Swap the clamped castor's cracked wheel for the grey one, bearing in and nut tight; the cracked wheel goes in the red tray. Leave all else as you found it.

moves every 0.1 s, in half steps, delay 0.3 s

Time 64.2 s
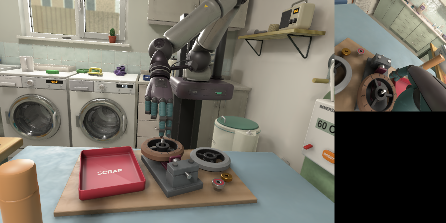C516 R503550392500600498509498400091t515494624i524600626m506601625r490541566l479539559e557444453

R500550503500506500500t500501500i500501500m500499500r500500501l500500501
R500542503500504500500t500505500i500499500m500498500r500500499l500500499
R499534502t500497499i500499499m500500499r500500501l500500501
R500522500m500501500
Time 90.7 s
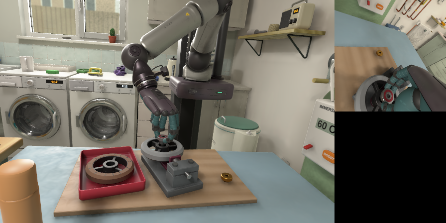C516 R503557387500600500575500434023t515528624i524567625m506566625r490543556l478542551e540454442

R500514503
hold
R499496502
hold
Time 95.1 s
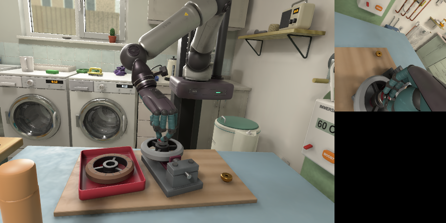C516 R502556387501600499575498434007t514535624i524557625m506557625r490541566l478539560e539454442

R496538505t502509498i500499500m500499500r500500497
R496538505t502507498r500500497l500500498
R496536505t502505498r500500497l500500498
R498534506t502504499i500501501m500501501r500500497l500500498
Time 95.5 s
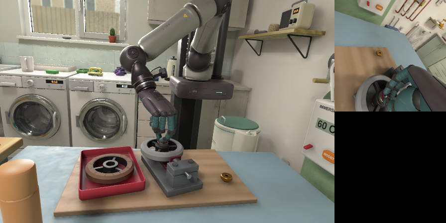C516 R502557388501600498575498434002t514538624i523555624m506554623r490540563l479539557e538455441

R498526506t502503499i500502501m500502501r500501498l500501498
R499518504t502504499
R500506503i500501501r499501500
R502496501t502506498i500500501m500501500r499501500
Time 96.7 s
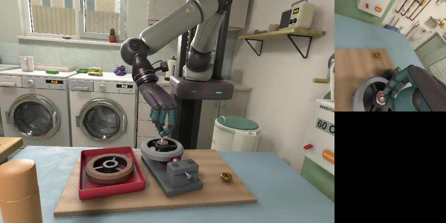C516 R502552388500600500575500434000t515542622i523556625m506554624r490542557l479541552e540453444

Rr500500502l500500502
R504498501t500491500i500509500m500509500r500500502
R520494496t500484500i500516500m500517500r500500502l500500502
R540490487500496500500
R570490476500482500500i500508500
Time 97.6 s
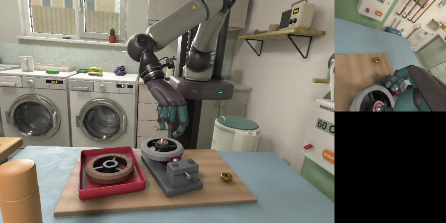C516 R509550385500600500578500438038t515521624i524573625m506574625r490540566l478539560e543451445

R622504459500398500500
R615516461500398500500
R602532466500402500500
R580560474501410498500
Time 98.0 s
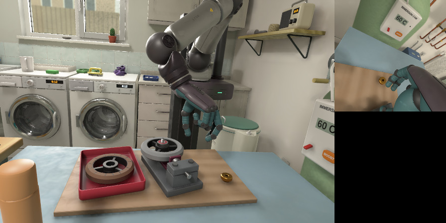C516 R528549378499600500598501478039t515520624i524574625m506574625r490540566l478539560e548455442

R555578481501424498500
R531578492501450498500
R514564496
R504538501498490499500
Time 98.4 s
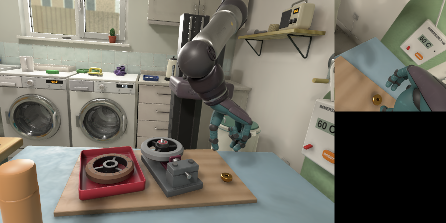C516 R544555373499600500595501531039t515520624i524574625m506574625r490540566l478539560e551467436

hold
hold
hold
hold
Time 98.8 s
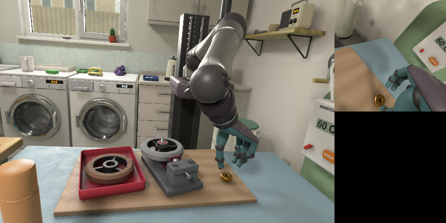C516 R547565372500600500589500546039t515520624i524574625m506574625r490540566l478539560e551478431

R499512502
R497526500
R497538500
R497544500
R499536502
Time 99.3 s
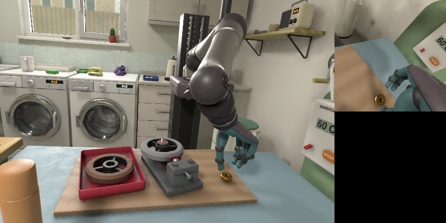C516 R547566372500600500589500546039t515520624i524574625m506574625r490540566l478539560e551478431

R502528501
R502516501
hold
hold
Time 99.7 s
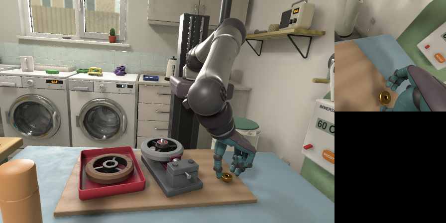C516 R547572371500600500589500546039t515520624i524574625m506574625r490540566l478539560e551483430

hold
hold
Rt500505500i500495500m500495500
hold
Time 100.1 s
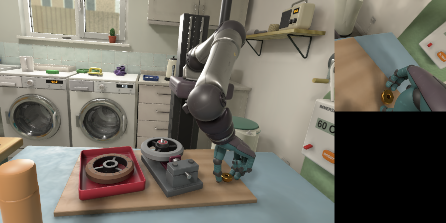C516 R547574371500600500589500546039t515520624i524574625m506574625r490540566l478539560e551484429

Rt500505500i500495500m500495500
Rt500504500i500495500m500495500
Ri500495500m500495500
Rt500503500i500495500m500494500
Rt500499500i500501500m500494500
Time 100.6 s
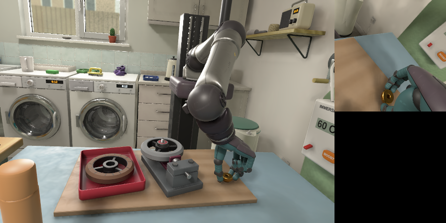C516 R547574371500600500589500546028t515525624i524568625m506568626r490540566l478539560e551484429

Rt501505499i500498499m500498499l501500499
Rt501512498i499495499m500497498r500500497l501500497
Rt501512497i499495499
Rt500509498i499496499m500497498r500500497l501500497
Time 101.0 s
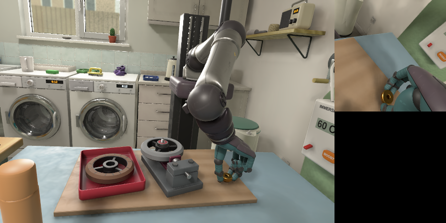C516 R547574371500600500589500546025t515525625i524566626m506563626r490540566l478539560e551484429

Rt500509498i499495499m500496498r500500497l500500498
Rl500500498
Rr500500497l500500498
R497492503t500510497l500501498
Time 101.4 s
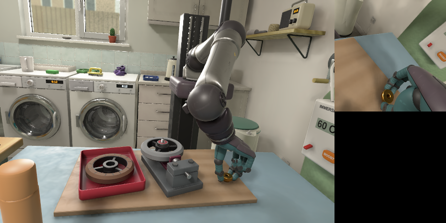C516 R547574371500600500589500546023t515527624i524565626m506564625r490540562l479539556e551484429

R497482503i499494498r500501497l500501498
R497462503m500495498l500501498
R497434503r500501498l500501498
R490412505500494500500t501511497
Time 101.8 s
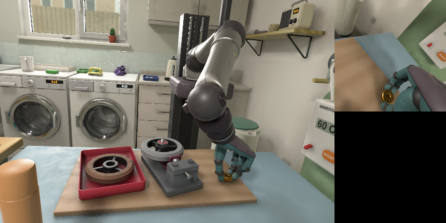C516 R547574371500600500589500546023t515527624i524565626m506564625r490540559l479540554e551484429

R481402510500484500500t501513497m500495498r499501499l500501499
R471408512500464500500i499493498m500494498
R464428514500438500500r499501499
R460452516502416501500r500501499
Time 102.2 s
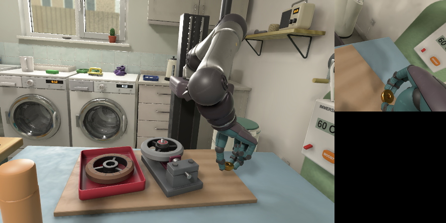C516 R546564372500600500588500547022t515527624i523565625m506564625r490541557l478541552e551479431

R457468516502402501500
R457480516502398501500
R456488518502396501500
R456494518502396501500e533506505
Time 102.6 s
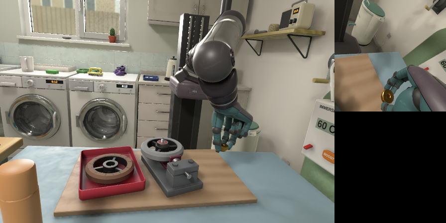C516 R541553374500600499567501574022t515527624i523565625m507564625r490542556l478542551e550476432

R455498519502396501500
R455498519502394501500e569488517
R453500521502394501500e597496525
R455500519502394501500e619510533
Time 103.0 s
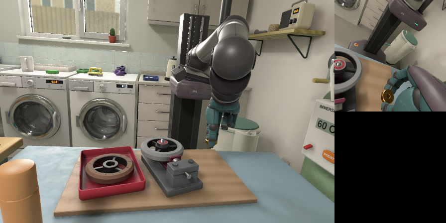C516 R534552376500600499517501599022t515527624i523565625m507564625r490543556l478542551e553480431

R452498519502396501500e628522541
R450496518500396500500e633534551
R450496518499394502500e629544552
R450494518499394502500e617538558
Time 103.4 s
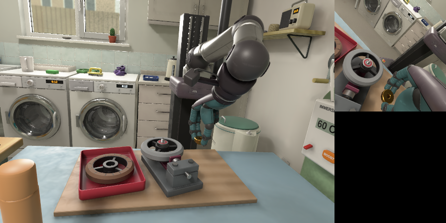C516 R527552379501600500461500592022t515527624i523565625m507564625r490543556l478542551e566478434

R450494518497394503500e601526560
R450494518497394503500e578502556
R450496518497394503500
R448496518497396503500
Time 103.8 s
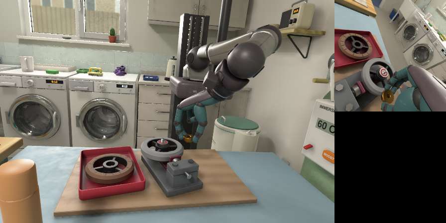C516 R519552381501600501417501556022t515527624i523565625m507564625r490543556l478542551e586483442

R445498521497398503500
R444498523497414503500
R444498523497440503500
R455498519497466503500
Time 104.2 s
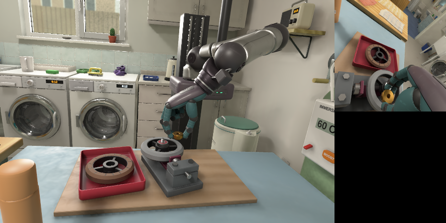C516 R512552384501600501400501501022t515527624i523565625m507564625r490543556l478542551e596480450

R470500514
hold
hold
hold
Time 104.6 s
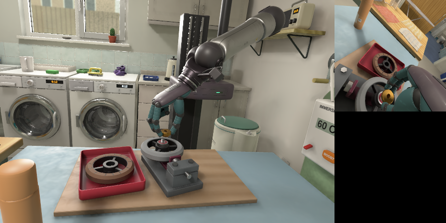C516 R504552387500600500405500469022t515527624i523565625m507564625r490543556l478542551e590467453

hold
R499500502
R497504500
R498508499
R497510500
R499512502
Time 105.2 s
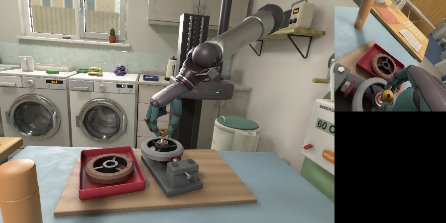C516 R503552387499600500405499468022t515527624i523565625m507564625r490543556l478542551e589465453

R499512502
R499512502
R499512502
R499510502
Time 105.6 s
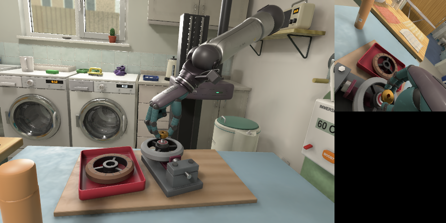C516 R503554387499600500405499468022t515527624i523565625m507564625r490543556l478542551e589466452

Rt502513497
R499498502
hold
hold
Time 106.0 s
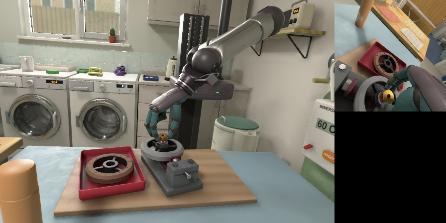C516 R503556387499600500405499468022t515527624i523564625m506564625r490543556l478542551e589467452

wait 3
R497500500
R498500499500504500500
R497500497500508500500
R497498497500518500500
R497498497500538500500
R497500497500564500500
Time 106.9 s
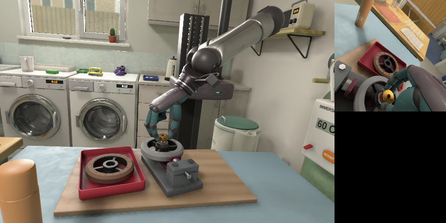C516 R503556387500600500405499468022t515527624i523564625m506564625r490543556l478542551e589467451

R498500499498594499500t504514496m499495498
R498500499498618499500
R497500500500636500500
R497500500502644501500
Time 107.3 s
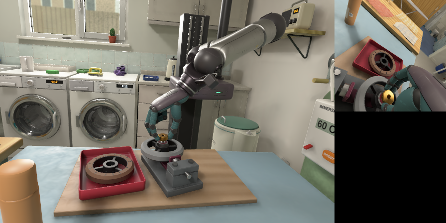C516 R503556387500600500401500485022t514527624i523564625m506564625r490543556l478542551e592474450

R499498502502646501500
R499498502502646501500
R499498502500646500500
R499500502501646498500e349502449
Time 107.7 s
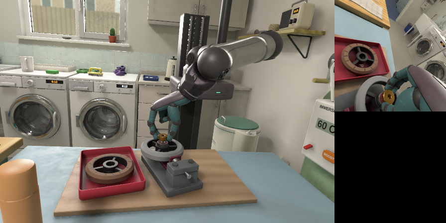C516 R503556387500600499413501550022t514528624i523564625m505565625r490543556l478542551e586489441

R499500502500646497500e345474462
R499498502500646497500e345446478
R499498502500646497500t502511497e354426496
R500496500500648497500e374422508
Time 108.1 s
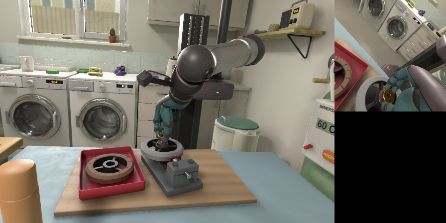C516 R503556387499600499475501597022t515529623i524565625m505565625r490543556l478542551e566493431

R500496500500648497500e399420519
R500498500500648497500
R501498498500648497500
R501498498498648499500t500511498i499492498
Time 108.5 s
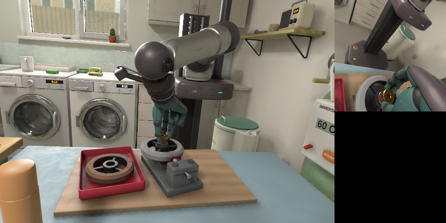C516 R503556387499600499551501586022t516528624i524565625m505565625r490543556l478542551e544483429

R501498498498646499500
R501498498498646499500
R498498499498646499500t499513497
R498498499498646499500
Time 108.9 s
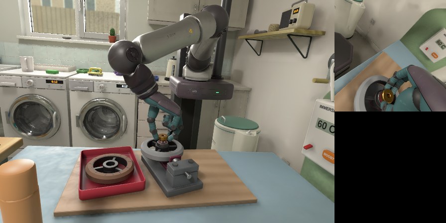C516 R503556387499600500597501523022t517528624i524565625m505564625r490543556l478542551e536472433

R498498499497646500500m500497499
R498498499497646500500
R498498499497646500500
R500498500499644502500t498514496i499495499
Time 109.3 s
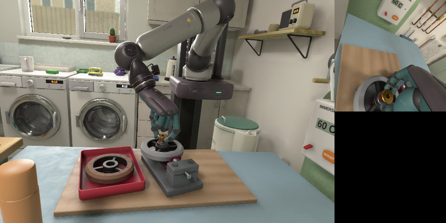C516 R503556387500600501584501446022t517527624i524564625m506563625r490543556l478542551e543461438

R499498502499640502500e614484545
R499498502499636502500e615500541
R497498500499620502500t501516496
R497498500499602502500e587522524
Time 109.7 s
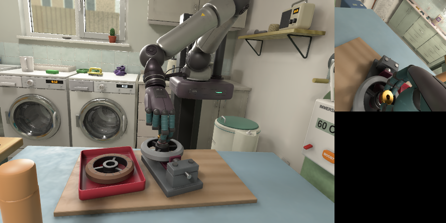C516 R503556387500600501520500402022t515525625i524563625m506562625r490543556l478542551e557453445

R498496499497574503500
R497496497497544503500
hold
Rt503514496i499495498
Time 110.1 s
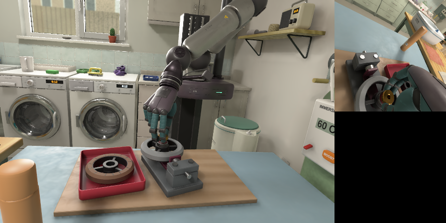C516 R503556387501600501453501412022t513527624i524564625m506564625r490543556l478542551e573453451

hold
hold
hold
R499498502500500500500
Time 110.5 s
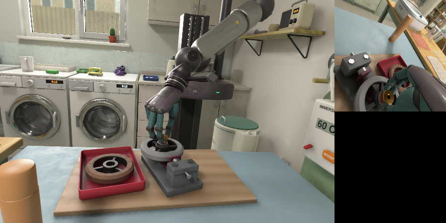C516 R503556387500600500437500422022t513527624i524563625m506564625r490543556l478542551e578456452

hold
hold
hold
R499498502500500500500
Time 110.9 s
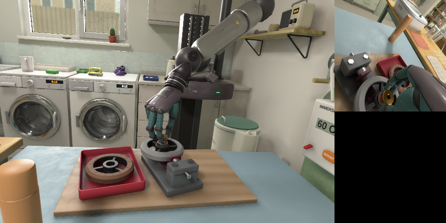C516 R503556387500600500437500423022t514526624i524563625m506564625r490543556l478542551e578456452

hold
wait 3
R498498499500492500500t501507498i500497499m500498499
R497498497502482501500t500499500i500499500m500499500
R498498496502460501500t500498500i500502500m500502500e468486491
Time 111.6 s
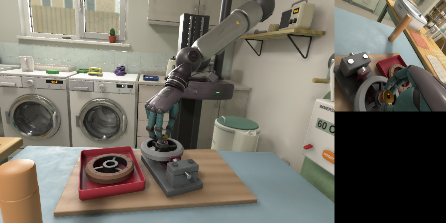C516 R503556387500600500436500423022t514527624i524564625m506564625r490543556l478542551e579456452

R498498499500436500500t500497500i500505500m500505500e453488484
R500498500500404500500t500498500
R497498500498380499500
R498498499497364500500i500502500m500503500r500499502l500499501
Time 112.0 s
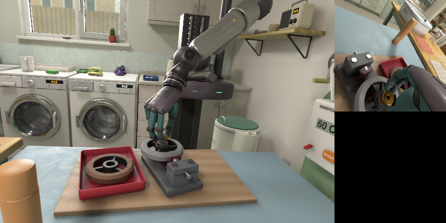C516 R503556387500600501446500416026t514524624i524565625m506565625r490543556l478542551e576454452

R497496500496358499500r500497503l500500503e390520450
R500498503498354499500r500498503
R499498504498354499500t500502500l500500502
R500498506500354497500t499502500r500501501
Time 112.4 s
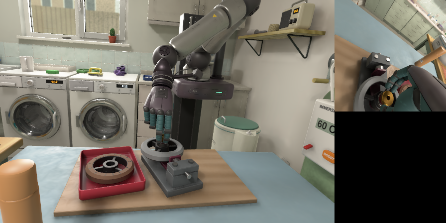C516 R503556386499600501506501400033t515522624i524570625m506570625r490542557l478541552e564453447

R499498507501354498500r500501501
R499500507501354498500t499502499l501499500
R498500509501354498500r500500501
R498500506503354500500r500500501l501499501
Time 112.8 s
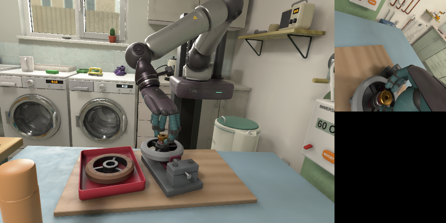C516 R503556386499600499576501435034t515522625i524570625m506571625r490541560l478541554e548459439

R498500506503354500500r500500502
R499500504503354500500t500499500m501500500l500500502
R499498504503356500500t501499501r500500502l500500502
R500498503503356500500i500501500r500500502
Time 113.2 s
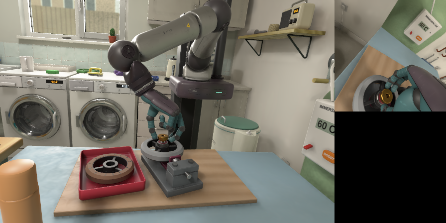C516 R503556386499600499600501509032t514523624i524570625m506571625r490541561l478540555e538469434

R500498503503356500500r500500502l500500502
R502498501503356500500r500500502e580530495
R500498500502354501500r500500502
R500498500502354501500
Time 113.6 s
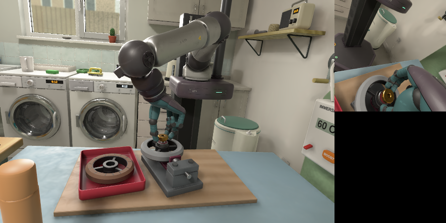C516 R503556387499600499563501578033t515522624i524571625m506571625r490541563l478540557e538478430

R500498503502354501500l501499501e645504527
R500498503502354501500e666524540
R499496502502354501500e677548551
R499494502500354503500e664536564
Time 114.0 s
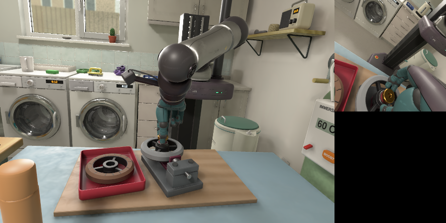C516 R503556387500600499489501599034t515522625i524571625m507571625r490541565l478540558e552481430

R497490500497354503500
R496492502497354503500e602460574
R496494502497356503500e571438568
R497496503499372504500
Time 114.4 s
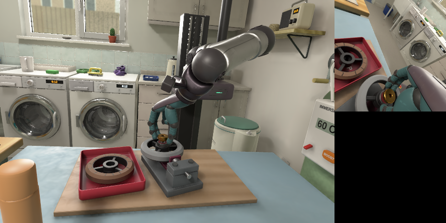C516 R503557387501600500421501561034t515522625i524571625m507571625r490541566l479539559e578485437

R496496505497394503500
R496496505497430503500
hold
hold
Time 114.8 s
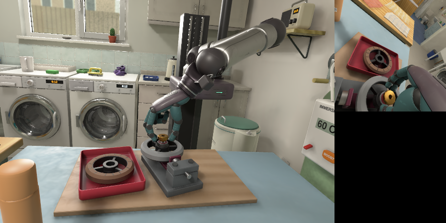C516 R503556386501600501401501490034t515522625i524571625m507571625r490541566l479539559e591477448

R499498502499496502500
hold
hold
R499500504t500506500i500496500m500495500
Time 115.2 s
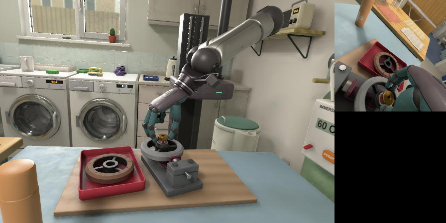C516 R502556387500600500405500468034t515522625i524571625m507571625r490541566l479539559e588467451

R499500504500504500500
R499500504500510500500t500501500i500496500m500495500
R497498503500518500500i500496500m500496500
R497500503498538499500i500496500
R497500503498562499500t500503499i499501500m500500499
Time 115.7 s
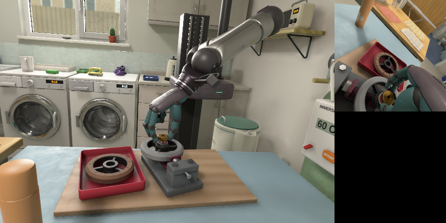C516 R503556387500600500405500468028t515525625i524568625m507567625r490541566l479539559e589467451

R499500502498594499500t500509498i499500500m500498499r500500499l500500499
R499500502500618500500t501512497i499498499m499496498r500500497l500500497
R497498503500636500500t502512497i500496499m499494498
R497498503502642501500t502512497i500496499m500493498r500500497l501501497
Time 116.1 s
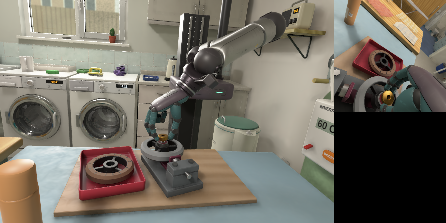C516 R502556387500600500401500485025t515524625i524565625m507565625r490541566l479539559e592474450

R497498503502646501500t502513497i499495499m500492498r500500497
R499498504501646498500l501501498
R499498504501646498500r500500497l500500498
R499500504500646497500m500492497l500500498e350502448
